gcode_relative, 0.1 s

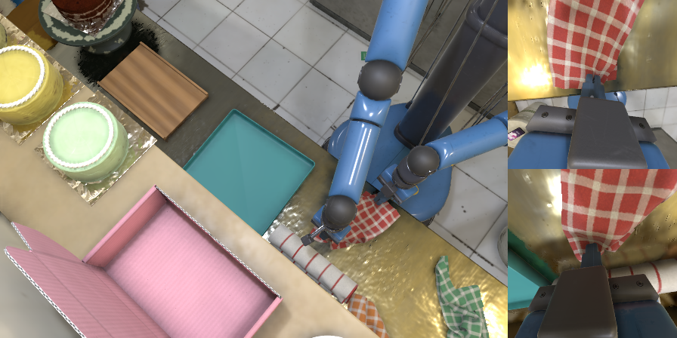R 603 21 837, 11 0 -99, 0 100 0, 0. L 414 73 838, 33 -7 -94, -21 -98 0, 2. Base. Camera 863 78 2078, -20 -26 -94, -69 73 -5

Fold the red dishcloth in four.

T1 G91 G1 X0.6 Y-0.7 Z5.4 A0.8 B0.0 C0.0 S1.9
T2 G91 G1 X0.0 Y0.0 Z0.0 A0.0 B0.0 C0.0 S2.9
